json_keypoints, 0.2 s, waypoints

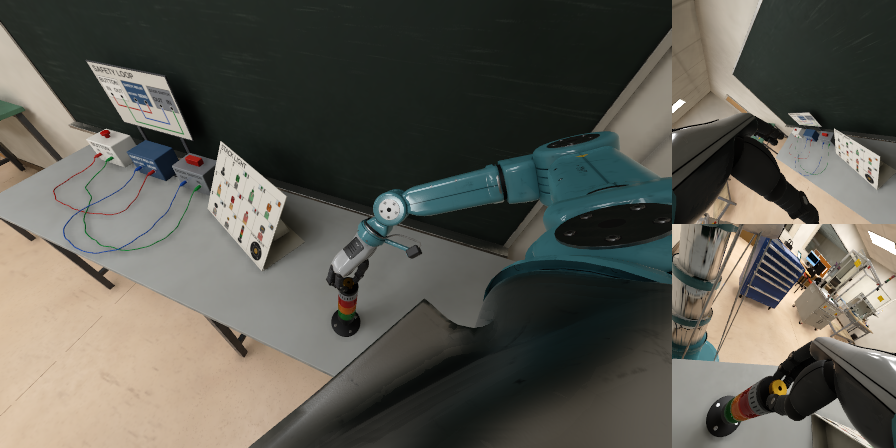R 314 -271 246, 0 -1 -100, 19 98 -1, 18, tips 16 29 124, 24 62 125, 6 62 125. L 342 -66 979, 21 -1 -98, -98 0 -21, 96, tips 15 12 123, 21 -106 124, 4 -106 125. Base. Camera 75 -48 827, 52 -41 -75, -61 -79 0
{"right": {"points": [314.2, -269.8, 366.3, 310.0, -289.7, 246.5, 317.4, -252.1, 246.1], "thumb": [15.8, 28.7, 123.9], "index": [23.9, 61.7, 125.0], "middle": [6.0, 62.3, 125.3]}, "left": {"points": [316.8, -64.9, 1096.5, 285.4, -66.1, 967.0, 398.8, -66.4, 991.4], "thumb": [15.2, 12.0, 123.1], "index": [21.2, -105.7, 124.2], "middle": [4.1, -106.2, 125.3]}, "base": [0.0, 0.0, 0.000]}

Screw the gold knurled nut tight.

{"right": {"points": [314.8, -271.2, 366.3, 309.8, -282.6, 246.3, 321.0, -261.7, 246.2], "thumb": [15.8, 40.2, 121.1], "index": [22.8, 55.6, 123.1], "middle": [5.6, 55.6, 122.6]}, "left": {"points": [318.0, -65.2, 1096.3, 286.3, -66.4, 966.8, 399.8, -66.6, 991.1]}, "base": [-0.1, -0.1, 0.000]}
